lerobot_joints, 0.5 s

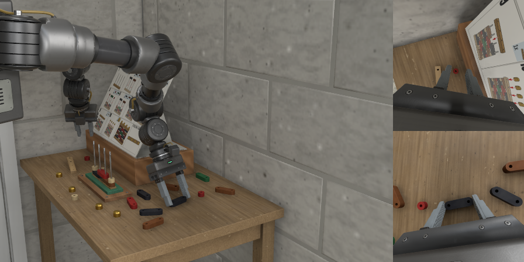R joints 83 15 -134 77 -71 -4 75, 512 -338 17, -8 -46 -88, -99 17 0, 64. L joints 89 7 -121 71 -66 -19 12, 659 179 107, 38 27 -88, 57 -82 0, 34. Torso joints 774. Camera -582 -1118 589, 81 53 -26, 54 -84 -1
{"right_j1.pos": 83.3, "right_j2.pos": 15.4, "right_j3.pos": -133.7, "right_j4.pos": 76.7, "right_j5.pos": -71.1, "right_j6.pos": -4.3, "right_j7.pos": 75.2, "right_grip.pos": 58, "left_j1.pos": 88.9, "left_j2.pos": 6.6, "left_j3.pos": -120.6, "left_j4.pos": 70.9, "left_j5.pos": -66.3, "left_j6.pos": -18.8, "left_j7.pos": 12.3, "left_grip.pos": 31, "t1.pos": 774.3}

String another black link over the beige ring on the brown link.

{"right_j1.pos": 90.6, "right_j2.pos": 12.5, "right_j3.pos": -131.1, "right_j4.pos": 93.2, "right_j5.pos": -76.1, "right_j6.pos": -9.2, "right_j7.pos": 75.1, "right_grip.pos": 48, "left_j1.pos": 88.9, "left_j2.pos": 6.7, "left_j3.pos": -120.6, "left_j4.pos": 70.8, "left_j5.pos": -66.3, "left_j6.pos": -18.8, "left_j7.pos": 12.3, "left_grip.pos": 31, "t1.pos": 774.3}
